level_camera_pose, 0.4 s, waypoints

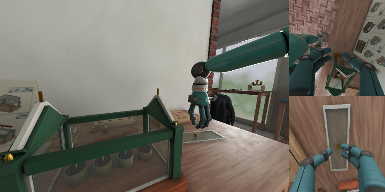R 238 185 414, 1 100 0, 17 0 -99, 20, tips 0 -19 145, 12 18 146, -12 18 146. L -315 -67 2, 0 100 -1, -60 1 80, 28, tips 0 23 146, 12 -22 146, -12 -22 147. Base. Head -22 8. Camera 246, 0 14 99, 100 0 0
R560546353501600500517500401020t500500500i500500500m500500500 L421483251500600499440501580028t500500500i500500500m500500500 B500500500 E500500

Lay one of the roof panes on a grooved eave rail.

R559549353500600500516500401021
